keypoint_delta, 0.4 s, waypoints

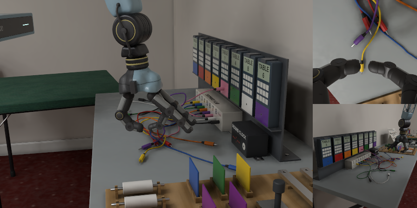R -36 342 960, 10 100 -2, 97 -10 -24, 13, tips 0 -20 157, 30 124 158, 0 16 159, -30 123 158. Base. Camera 411, -1 27 96, 100 3 0

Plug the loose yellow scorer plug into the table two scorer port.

R514531535485500503493502500t500499500i500502499m500502501r500501499 B500500500
